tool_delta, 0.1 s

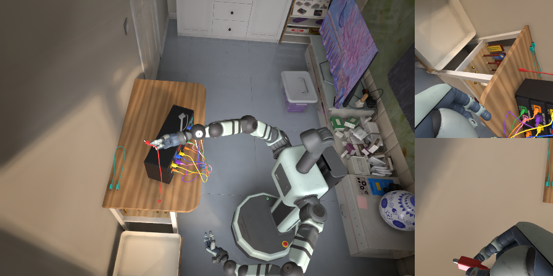R -176 970 603, -73 -40 -55, -60 77 23, 1, tips 13 30 104, 13 49 105, 6 38 53, -8 36 47. L 86 1472 373, -24 -18 95, 52 -85 -3, 15, tips 12 -20 105, 13 -59 106, 6 -37 62, -8 -34 55. Base. Camera 1658, 5 83 55, 100 -5 0

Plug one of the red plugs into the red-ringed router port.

R500500500500500500499t502513495i502486495m500500500r500500500 L500500500500500500501t500500500m500500501r500500500 B500500500
